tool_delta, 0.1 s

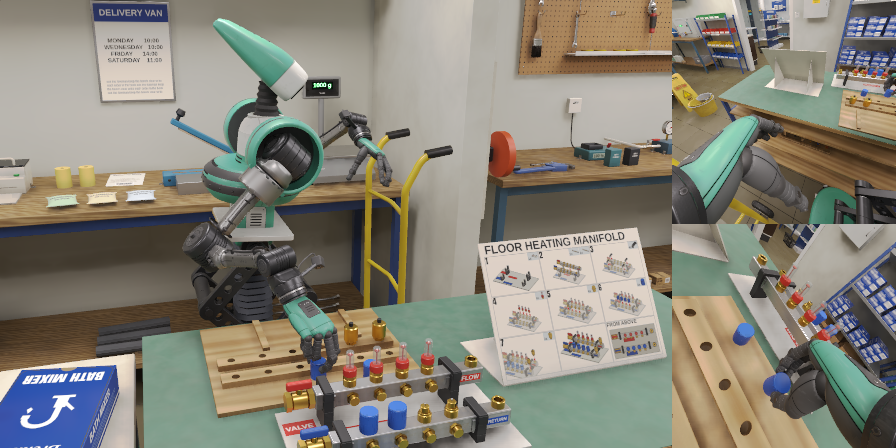R -28 657 1105, 0 100 -1, 73 0 -68, 25, tips 15 24 124, 24 64 125, 6 64 125, -10 40 62, -21 39 55. L 97 461 1846, -25 84 -47, -86 3 52, 96, tips 15 12 123, 21 -106 124, 4 -106 125, -13 -107 122, -28 -104 102. Base. Camera 724, 0 31 95, 100 -1 0

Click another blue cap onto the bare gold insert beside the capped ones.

R500509455500500500486t501513497i499494498m500493498r500500497l500500499 L500500500 B500500500
